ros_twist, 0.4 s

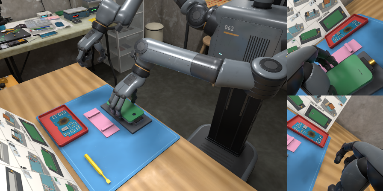R 509 -449 931, 0 0 -100, 97 -25 0, 29, tips 17 15 108, 27 78 109, 6 43 74, -13 40 67. L 538 -236 847, 1 -6 -100, -99 10 -1, 72, tips 17 -4 123, 28 -92 125, 6 -92 125, -17 -91 121. Camera 933 226 1355, -58 -54 -61, -67 74 -1

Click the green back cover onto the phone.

right_twist: {linear: {x: 0.000, y: 0.000, z: 0.000}, angular: {x: 0.00, y: 0.00, z: 0.00}}
right_gripper: {position: 0.030}
right_thumb: {thumb_x: 0.000, thumb_y: 0.000, thumb_z: 0.000}
right_index: {index_x: 0.000, index_y: 0.000, index_z: 0.000}
right_middle: {middle_x: 0.000, middle_y: 0.000, middle_z: 0.000}
right_ring: {ring_x: 0.000, ring_y: 0.000, ring_z: 0.000}
left_twist: {linear: {x: 0.000, y: 0.028, z: 0.116}, angular: {x: 0.00, y: 0.00, z: 0.00}}
left_gripper: {position: 0.092}
left_thumb: {thumb_x: 0.000, thumb_y: 0.030, thumb_z: 0.000}
left_index: {index_x: 0.003, index_y: -0.019, index_z: 0.003}
left_middle: {middle_x: 0.000, middle_y: -0.022, middle_z: 0.000}
left_ring: {ring_x: -0.003, ring_y: -0.022, ring_z: 0.000}
